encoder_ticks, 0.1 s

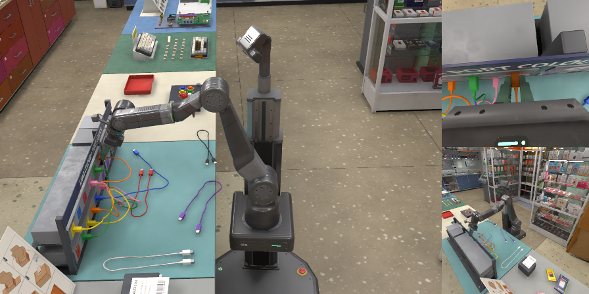R joints 87 30 67 1 53 -2, 30 -636 158, 4 -49 -87, -100 -8 0, 15. Torso joints 315. Base. Camera 1596 -13 1228, -83 -8 -54, -8 100 -3
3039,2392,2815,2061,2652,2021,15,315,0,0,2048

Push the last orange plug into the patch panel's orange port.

3039,2394,2813,2061,2651,2021,28,315,0,0,2048
